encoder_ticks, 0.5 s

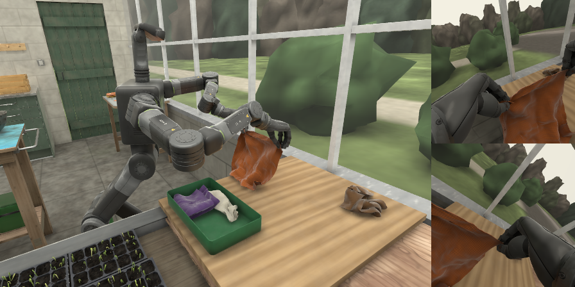R joints 70 62 -64 109 55 -52 34, 557 -249 992, 26 9 -96, 92 29 28, 0, tips 15 39 125, 22 51 126, 4 48 126, -12 47 122, -28 49 109. L joints 98 21 -104 125 26 -87 135, 459 -35 994, 39 -40 -83, -92 -28 -29, 0, tips 14 -36 125, 22 -49 125, 4 -49 125, -13 -47 121, -28 -49 110. Torso joints 283. Base. Camera 198 -1182 1379, 10 93 -36, 99 -12 -4
2848,2751,1325,3289,2679,1452,2435,0,15,39,125,22,51,126,4,48,126,-12,47,122,-28,49,109,3161,2284,870,3467,2349,1057,3589,0,14,-36,125,22,-49,125,4,-49,125,-13,-47,121,-28,-49,110,283,0,0,2048

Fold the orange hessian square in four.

2852,2632,1299,3142,2667,1454,2389,0,17,53,121,21,43,123,5,43,124,-12,47,122,-28,49,109,3128,2340,843,3377,2327,1201,3550,0,16,-50,120,20,-41,122,5,-47,124,-13,-47,121,-28,-49,110,283,0,0,2048
